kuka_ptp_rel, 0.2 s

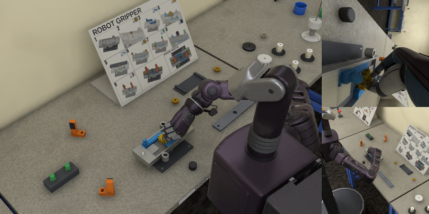R joints 53 52 -65 118 102 -48 -101, 417 -21 74, 52 51 -69, -69 72 1, 3, tips 13 28 104, 13 50 106, 6 37 56, -8 35 50, -18 34 46. Torso joints 643. Base. Camera -281 500 1046, 58 -42 -70, -58 -81 0

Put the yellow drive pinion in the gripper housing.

PTP_REL {A1 -0.16, A2 0.03, A3 -0.04, A4 -0.03, A5 -0.04, A6 0.09, A7 -0.17}
GRIP(0.4)
